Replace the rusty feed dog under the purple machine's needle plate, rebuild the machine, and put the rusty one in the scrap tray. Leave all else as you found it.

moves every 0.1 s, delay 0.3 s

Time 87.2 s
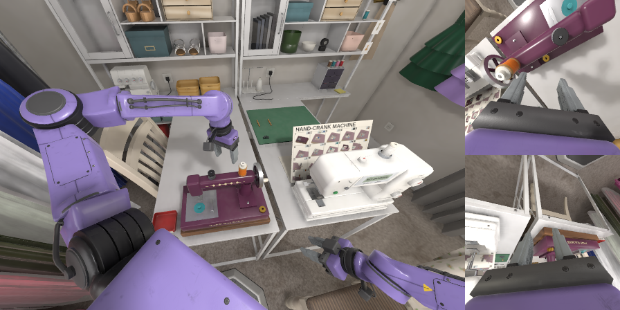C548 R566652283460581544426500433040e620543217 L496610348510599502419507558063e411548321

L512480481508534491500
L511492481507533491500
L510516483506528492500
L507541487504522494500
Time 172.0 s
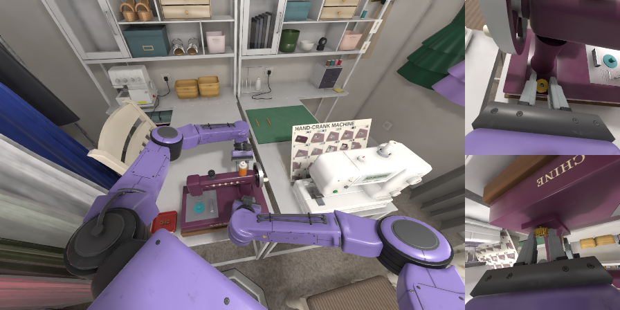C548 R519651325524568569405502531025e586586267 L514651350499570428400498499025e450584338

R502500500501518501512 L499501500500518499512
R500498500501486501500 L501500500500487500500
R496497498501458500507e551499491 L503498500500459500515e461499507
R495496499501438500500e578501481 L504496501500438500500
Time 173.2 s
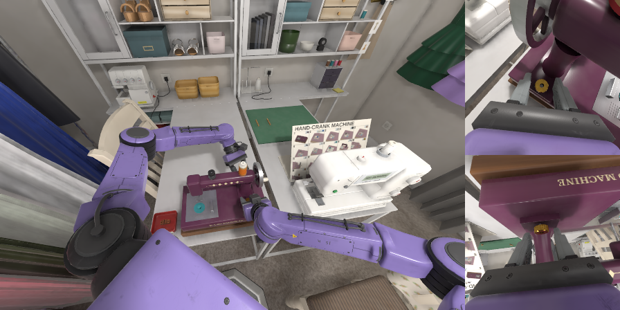C548 R517650326475569568407501464045e602586258 L515651351544572446423499436045e430583336

R501496503500520500500 L499499499499520499500
R502496503500541500500 L498499498500541500500
R503497501501554500500e470529521 L497499498500553500500
R503497500501562501500 L497499499501561500500e577508522
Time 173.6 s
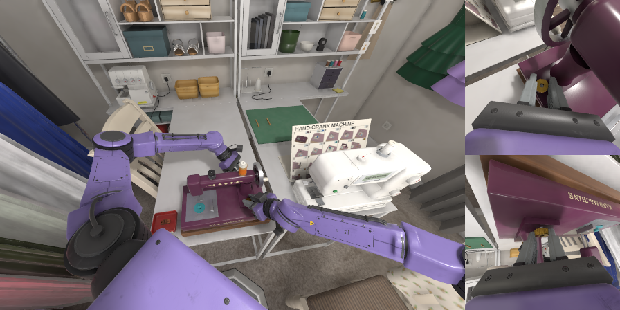C548 R517651325454568556423500436025e608580253 L515651352560571463448500415025e416581330

R503498499502566502500 L496500499501565499500
R503499498502567502500 L496500500501566498500
R504500497502566502500 L496500501501565498500e582506500
R504500498502561502500 L496501501501561498500e569505494
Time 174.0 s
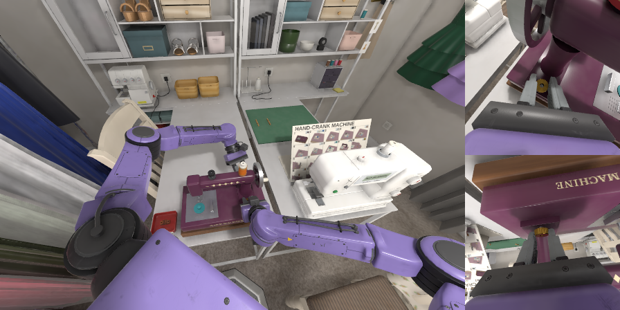C548 R518651325494569572401502490025e600589258 L514651350528570435409498459025e434583336

R505500499501556502500 L496501501501555498500e554504492
R504500500501541501500 L497501501501540499500e534502493
R503500500501523501512 L498501501501523499512
R501499500501493500500 L500500500501493500500
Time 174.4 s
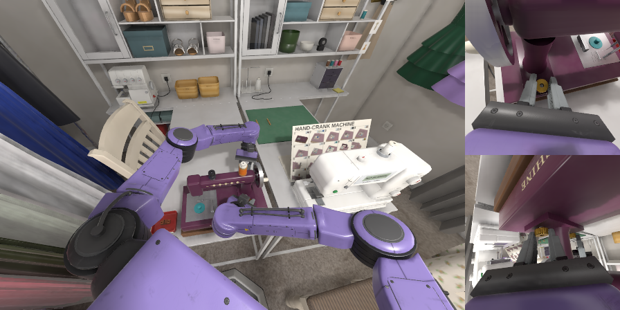C548 R519651325544568559419501559025e575587271 L513651350479570432404499529025e461585338

R496497499501463500507e545501492 L503498500501464499511
R495496499501441500500e573505482 L504496500500441500500
R494496499500430501500 L505496501500430500500
R495496500500427501500 L505497501500427500500e406495497
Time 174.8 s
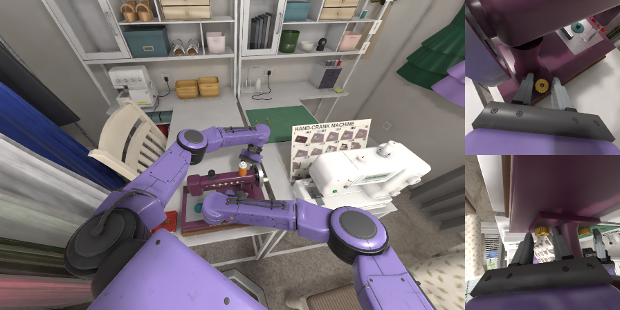C548 R520651325555568549433501574045e564588273 L513652351466571438412499548045e469585336

R496495502500427500500 L505497501500426499500e402494488
R496498501500430500500 L504499501500429499500e408494480
R496503500500434501500 L503501502500434499500e419493474
R497505499501446502492 L502502502500446499492
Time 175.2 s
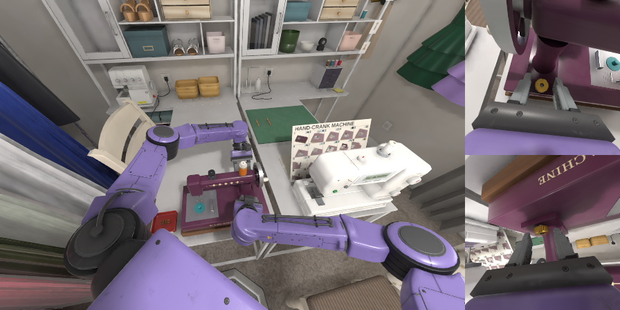C548 R518650325506569572400501507045e589589266 L514651351517572432403499475045e447584339

R500503501501464503500 L501501502500463498500
R501500501501488502463 L501500501500487498460
R502498503500513501500 L500499500500513499500
R502497502500535500500 L499499498500535500500
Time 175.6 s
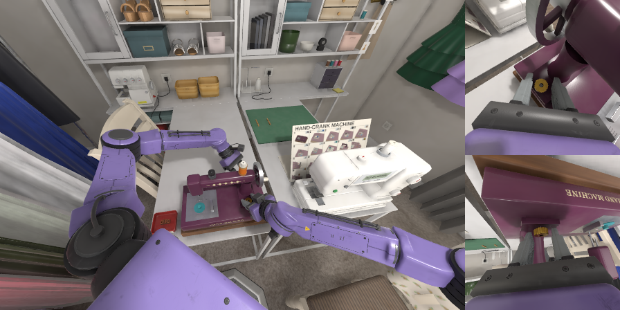C548 R517651325457569559420501440037e608585253 L515651351557572460443499418037e420581332

R503497501500551500500e474529517 L498499498500550500500e557508524
R503498500501560501500 L497499498500559500500
R503498498501565501500 L496499499500564499500
R503499497501567502500e426500544 L496500500501566499500e588508511
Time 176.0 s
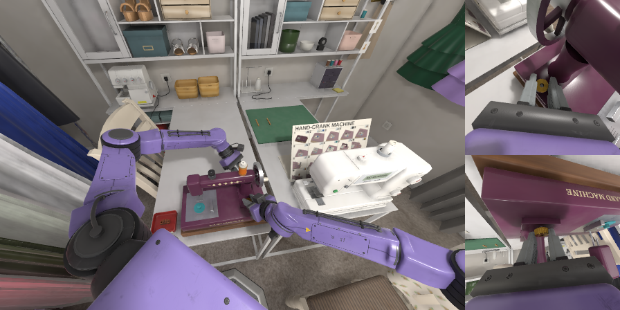C548 R517651325466569564412501452025e608586252 L515651351551571452432499427025e420581332

R504500497501566502500 L496500500502566498500e583507503
R504501497501563502500 L496501501502563498500e572506495
R504501498501557502500 L496501501501557498500
R504501499501545501500 L497501501501545499500
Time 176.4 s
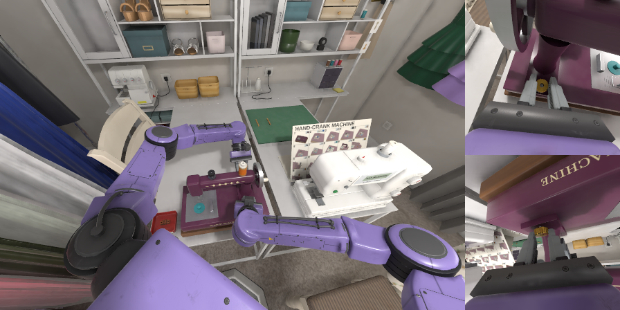C548 R519651325518568571403502523025e590590264 L514651350506570429401498490025e446584338

R503501499501528501500 L498501500500528499500
R502500500501502501512 L500501500500503499512
R499498500501472501500e535502494 L502499500500472500500e474500505
R496496499500447501508 L504498500500447500520
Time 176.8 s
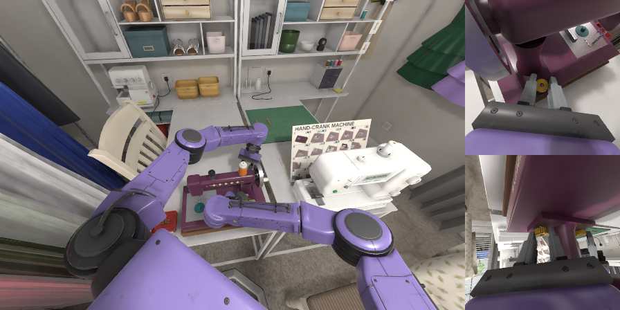C548 R520651325555568548434501575025e567589273 L513651351465571438413499549025e468585337

R495496499500433500500e584508472 L505497500500433500500e422498507
R495496500500428500500e590510459 L505497501500428500500e408495501
R495496502501427500500e587509450 L505497501500427500500e403494490
R496497502501429501492e573500449 L504498501500428500492e405493482
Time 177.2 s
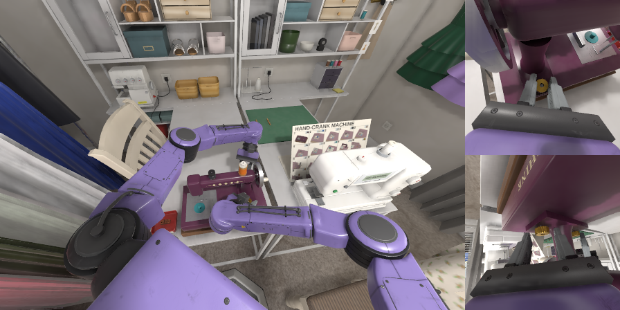C548 R519651325538568562414501552045e573589272 L514651351485571431402500521037e464585338

R496502500500434501500e554489458 L503500502500433499500e415493476
R496506498500440501500e534470476 L502502503500439499500
R498505499501456502500e516468491 L501502502500456498500
R500501501e506474499
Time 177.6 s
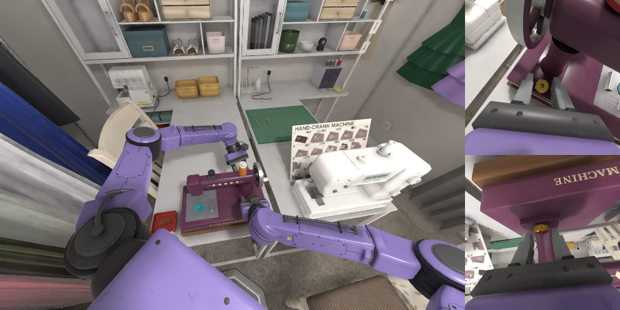C548 R518650326482569570404501474037e600591258 L515651351538572442417499444037e434583337

Re501487501 L500500501500490499500
hold
L501500500
hold
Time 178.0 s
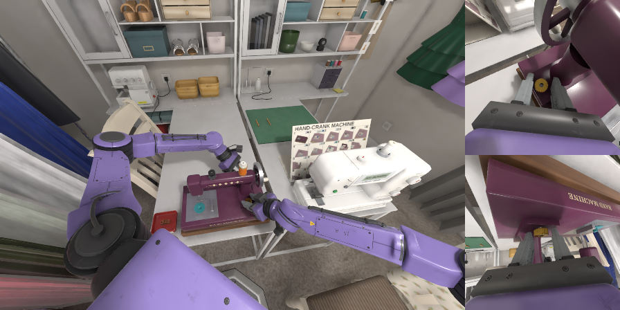C548 R517651325451568555426501433037e609583252 L515651352562571466452500413037e416581329

R500500500499505500463 L500499499500506500463
R500498501499519499500 L499499499500519500500
R501497502499535499500 L499498498500536500500
R502497501500549500500e476532515 L498498498500550500500
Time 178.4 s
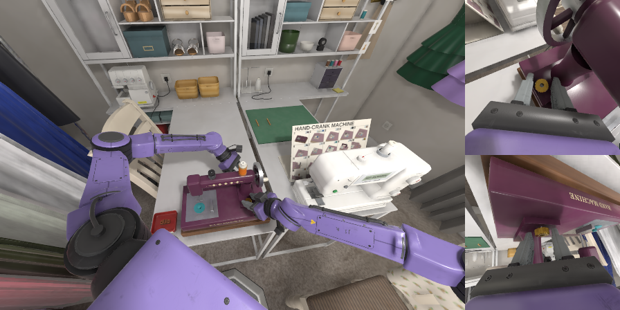C548 R517651325450568554426500432032e609582252 L515651352562571467453500412032e415581329

R502498500500559501500 L497499498500558499500
R502498499501564502500 L497499499500564499500e582510518
R502499498501567502500 L496499500501566498500
R502500497502566502500e423499538 L496500500501566498500
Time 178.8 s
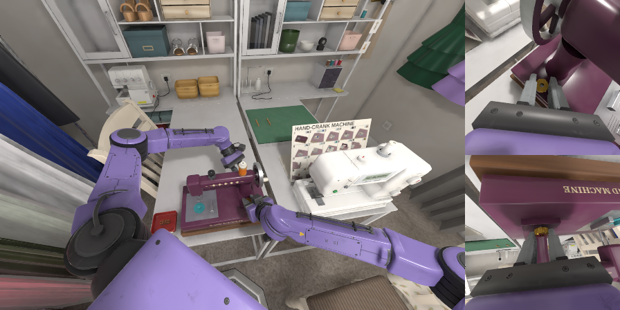C548 R517651325476569568406501465025e606588253 L515651351543571444422498437026e425582333

R503501497502563502500 L496500501502563498500
R503501498502557502500 L496501501501557498500
R503501499501546502500 L497501501501547498500
R502501500501529502500 L498501500500529499500
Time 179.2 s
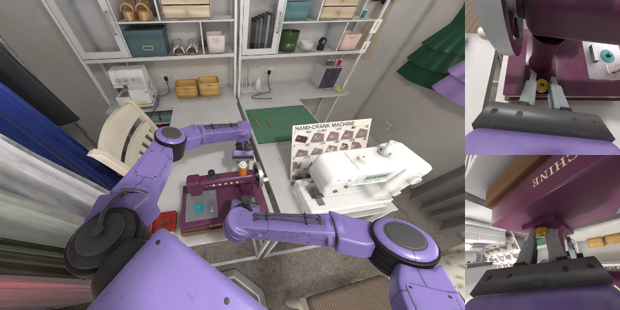C548 R519651325529569567408502539025e584590267 L513651350494570428400499507026e453585338

R500500500501505501512 L499500500500506499511e500503499
R498498500501474501500 L502499500500474500500
R495497499500449501507e563505485 L503497500500449500517
R495496499500434501500e584508473 L505496500500433500500e425497508
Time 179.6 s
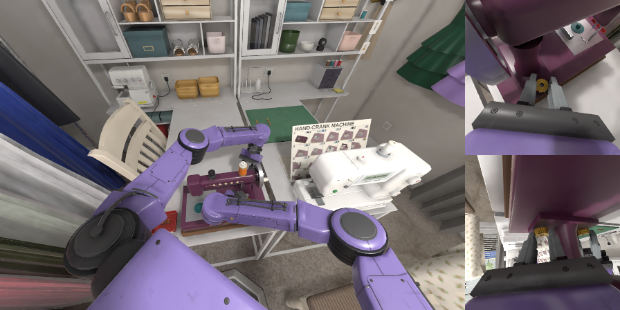C548 R520651325557568546437501578026e565589273 L513651351462570440415500553026e470585336

R495496499500429500500e590512460 L505497500500428500500e409496502
R496495501501427500500e587508451 L506497500500426499500e402495492
R496497501500428500500e575501449 L505498502500427499500e404493483
R496502500500432501500 L504500502500431499500e414492476
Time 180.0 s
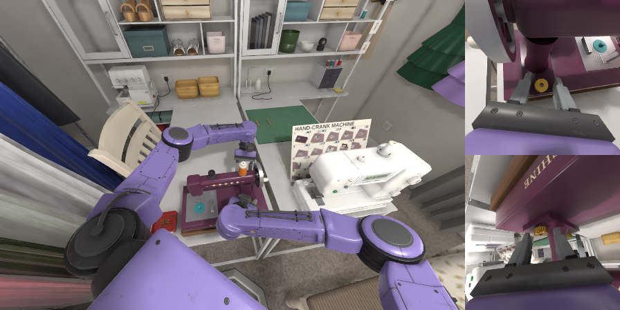C548 R519651325526569568406500535045e579590269 L514651351497571429400499504045e458585338

R496505499500439502492e535471475 L502502503500439499492e428493473
R498504500501457502500e516469491 L501502502500456499500
R500500502501477502463e506476499 L500501501500476499464
R501498502500504501500 L500500500500503499500
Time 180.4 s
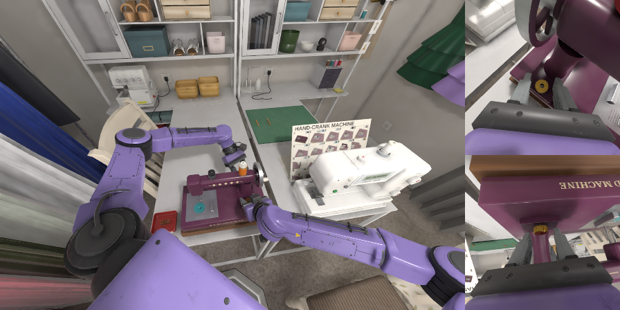C548 R517651325470570565409501458045e604591255 L515651351548571449428499431044e428583335

R501497502500526500500 L499499498500526499500
R502497501500545500500 L499499498500545500500
R503497500501556501500e465526524 L498499498500556500500e568508524
R503498499501564502500 L497499498500563499500
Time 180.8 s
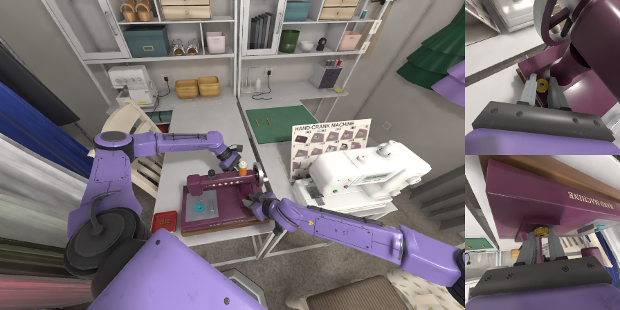C548 R517651325455569557422500438025e609583252 L515651351559571462446500416026e416581330

R502499497502567502500 L496500499501566499500
R503499497502567502500e422498541 L496500500501566498500e586507506
R503500497502564502500 L496501500501564498500e580506498
R503501498501559502500 L496501500501559498500e564506493
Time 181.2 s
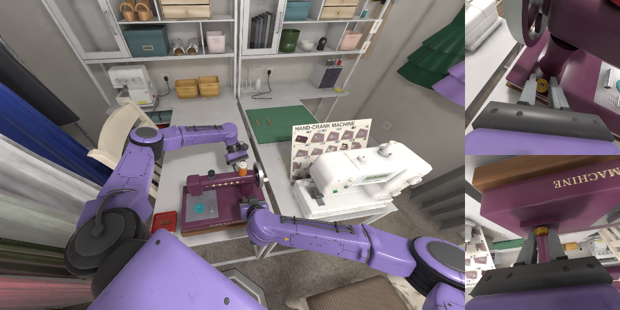C548 R518651325498569572400502496025e599591258 L514651350525570433407498464026e435583336

R503501499501552502500 L497501500501551499500
R502501499501535502500 L498501500501535499500
R501500500501515501512 L499501500500515500511
R499499500501483501500 L501500499500484500500
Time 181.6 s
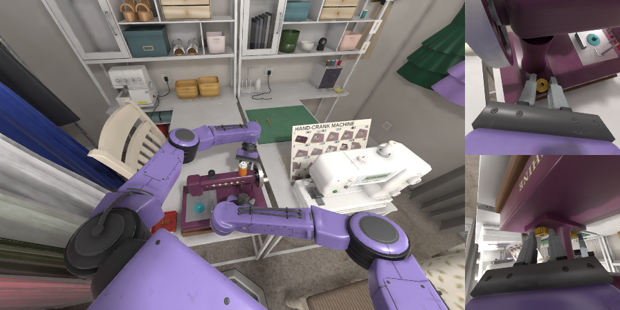C548 R519651325546568557422501562025e574590271 L513651351476570433406500534026e463585338

R495497499501456501508e554503488 L503497500500456500508e456498508
R495496499500437501500e579507477 L504496500500437500500
R494495499500430501500e591511463 L505496500500429499500
R495495501500428501500e589509453 L505497500500427499500
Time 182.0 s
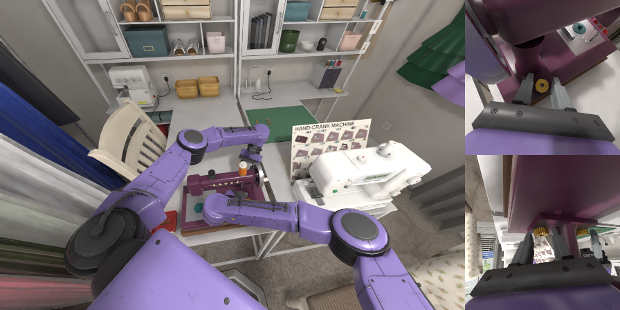C548 R520652325552568551429501571045e565589273 L513652351468571437410499544045e469585336

R496496501501428501500e580503448 L505498502500427499500
R497500501501431501500e562493454 L504500502500430499500
R497505499501436501492 L503502503500435499492
R498505500501451502500 L502502502500450499500
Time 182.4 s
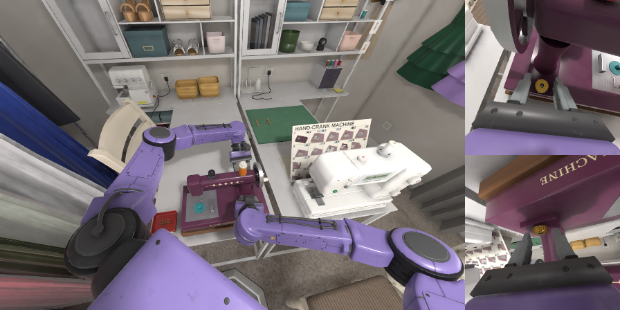C548 R518650325501569572400500501045e592592263 L514651351521571433405499469045e445584338

R500502501501470502464 L501501502500469499460
R501499502500496501500 L500499500500496499500
R501497502500520500500 L499499499499520499500
R502496502500541500500 L498498498499541500500
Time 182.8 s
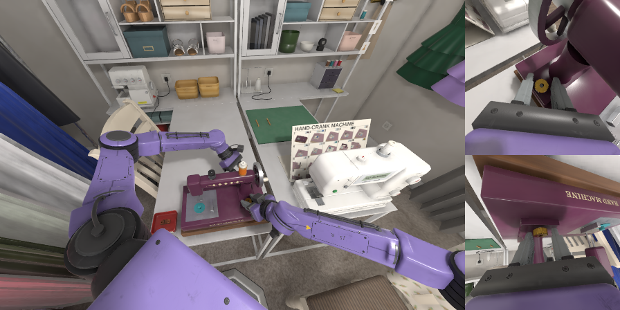C548 R517652325455569557421501438026e608587252 L515652352559572462446500416026e419582331

R503497501500554501500 L498499498500553500500e563509524
R503497499501562501500 L497499498501561499500
R503498498501566502500e436506543 L497499499501565499500
R503499497502567502500 L496500499501566498500
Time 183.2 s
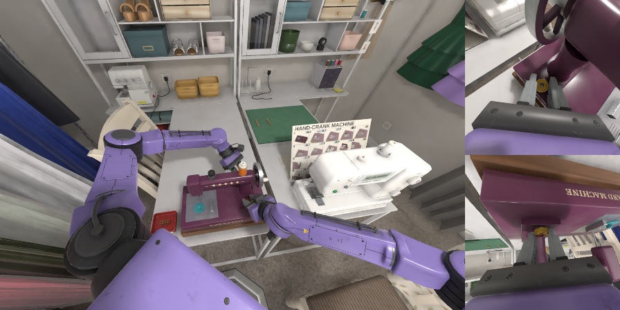C548 R517652325469569565410501456025e607588252 L515652351549571449429499430025e421582332

R503500497502566502500 L496500500501566498500e584505500
R503500497502561502500 L496501500501561498500e570505494
R503501499502556502500 L496501500501555499500e554504491
R503501499502541502500 L497501500501540499500
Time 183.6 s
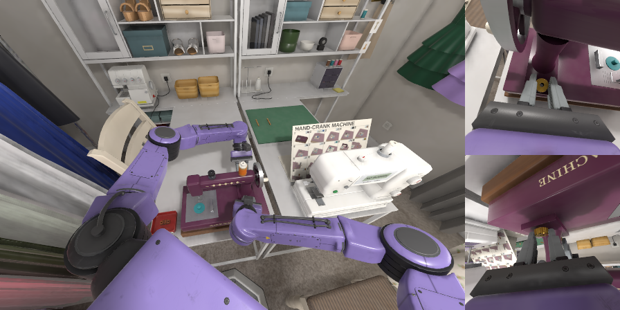C548 R519651325521569570404502527025e589591265 L514651350503570428400499495025e448584338

R502500500501523502512 L498501499501523499512
R500499500501493501500 L500500499500493499500
R496497499501464501507e545503491 L502498499500464500515
R494496499501441501500e573507480 L504496501500441500500e439498509
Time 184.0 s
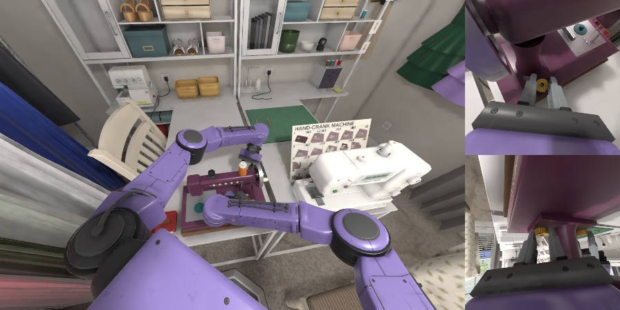C548 R520651325556568547435501576026e566589273 L513651351464571439414500551025e469586336

R494496499500431501500e588511467 L505496501500430500500e418497506
R496496501500428501500e590511455 L505497501500427500500e406496498
R496496501500427500500e583505448 L505497501500426499500e402493489
R497498501501430500500e567496451 L504499501500430499500e407493480
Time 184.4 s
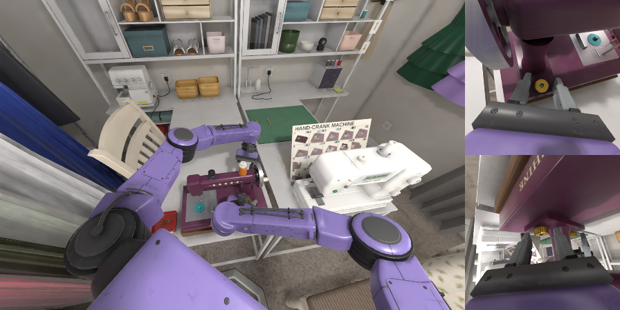C548 R519651325534569565411500546045e575590271 L513651351488571430401499516045e462585338

R497503499501435501500 L503501502500435499500e418493473
R498505499501446502492 L502502503500446499492
R500503501501464502500e513469494 L501502503500462499500
R501500503501486502460 L501500502500484499463
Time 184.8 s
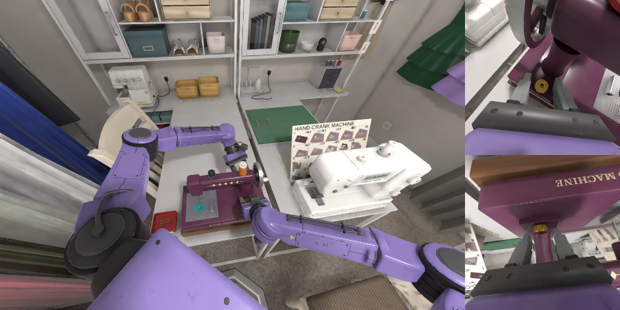C548 R517650325477569568405501467045e602592256 L515651351542572444420499440045e432583336

R502498503500512501463 L500499499500510499500
R502497502499533500500 L499499498500533500500
R503497501499550500500 L498499497500550500500e556508523
R503498500500559501500 L497499498500559499500
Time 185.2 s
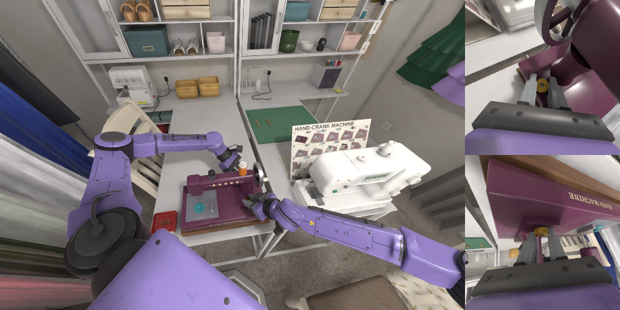C548 R517652325452568555425500434025e609584252 L515652352561571465450500414025e416582330

R503498499501565501500e441511541 L497499498500564499500
R503499497502567502500 L496500499500566498500
R503500497502567502500 L496500500501566498500e585507503
R503501497502563502500 L496501500501563498500e575506496
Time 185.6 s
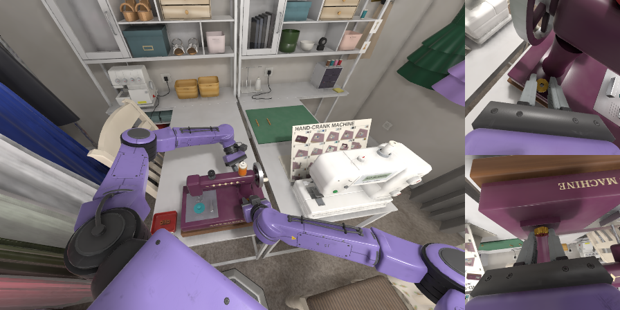C548 R518651325488569571402502482025e603591255 L514652350533570437412498452025e430583335

R503501498501558502500 L496501500502557498500e561504494
R503501499501547502500 L497501500501547499500e543502492
R502501500501530502500 L498501500501530499500
hold
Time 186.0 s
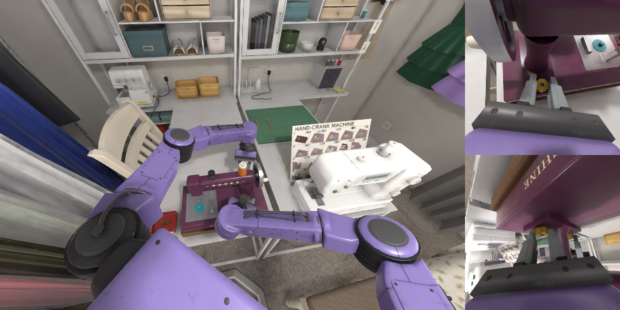C548 R519651325540568561415501553025e578591270 L513652351483570431403499523025e459586338

hold
hold
R501501501501501500500
hold
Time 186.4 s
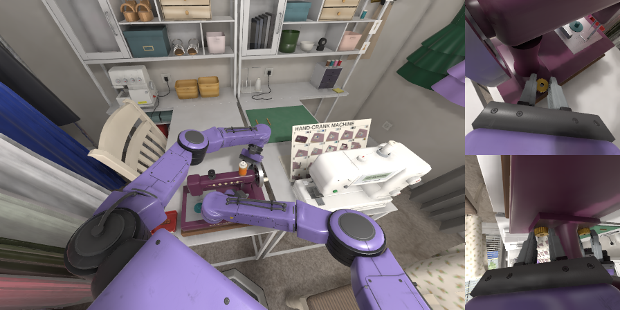C548 R520651325557569545438501578025e564590273 L513652351462571441416500554025e470586336

hold
R499499500501478500512 L501499499500477500512
R496497499501454500520 L503498499500454500520
R495496499500435500500e582507476 L504497500500434500500e430497509
R494496499500429501500e590511463 L505497500500428500500e414497504
R495495501500428501500e589512451 L505497501500427499500e404497495
